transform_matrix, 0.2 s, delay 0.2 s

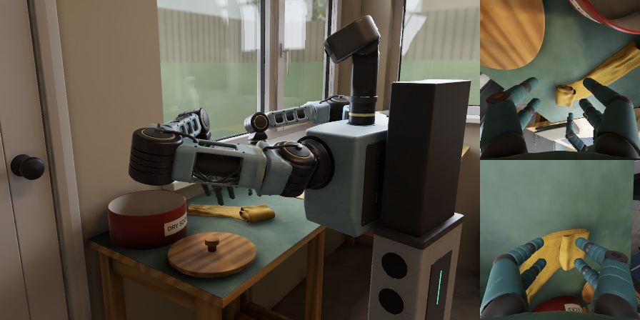R 407 -4 72, -22 15 -96, -94 24 25, 45, tips 18 -31 131, 19 30 131, -19 31 131, -19 -30 131. L 379 183 115, -5 -32 -95, 98 -21 2, 64, tips 19 41 131, 19 -40 131, -19 -39 131, -19 39 131. Base. Camera -448 830 466, 73 -64 -24, -66 -75 -1
right matrix: -0.270 -0.938 -0.219 0.407 -0.959 0.242 0.147 -0.004 -0.085 0.250 -0.965 0.072; gripper: 0.045; thumb: 0.018 -0.031 0.131; index: 0.019 0.030 0.131; middle: -0.019 0.031 0.131; ring: -0.019 -0.030 0.131
left matrix: 0.207 0.977 -0.053 0.379 0.922 -0.213 -0.322 0.183 -0.326 0.017 -0.945 0.115; gripper: 0.064; thumb: 0.019 0.041 0.131; index: 0.019 -0.040 0.131; middle: -0.019 -0.039 0.131; ring: -0.019 0.039 0.131
base: 0.000 0.000 0.000

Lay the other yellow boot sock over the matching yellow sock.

right matrix: -0.281 -0.952 -0.121 0.394 -0.944 0.251 0.215 -0.045 -0.174 0.175 -0.969 0.088; gripper: 0.058; thumb: 0.018 -0.038 0.131; index: 0.019 0.037 0.131; middle: -0.019 0.037 0.131; ring: -0.019 -0.038 0.131
left matrix: 0.232 0.973 0.016 0.369 0.945 -0.222 -0.240 0.140 -0.230 0.071 -0.971 0.102; gripper: 0.054; thumb: 0.019 0.036 0.131; index: 0.019 -0.034 0.131; middle: -0.019 -0.034 0.131; ring: -0.019 0.034 0.131
